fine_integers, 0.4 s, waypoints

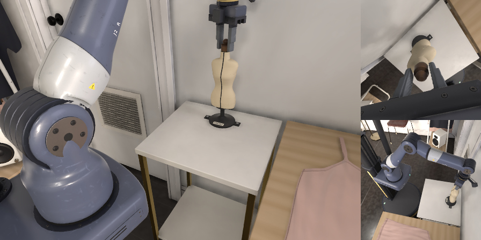R 633 12 286, 0 0 -100, -22 -98 0, 36. Base. Camera -46 -388 507, 63 57 -54, 64 -76 -5
63280,1205,28568,-31193,3503,55,3569,0,0,0

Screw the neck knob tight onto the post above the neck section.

63315,1197,28638,-31206,3406,57,1769,-2,-6,0
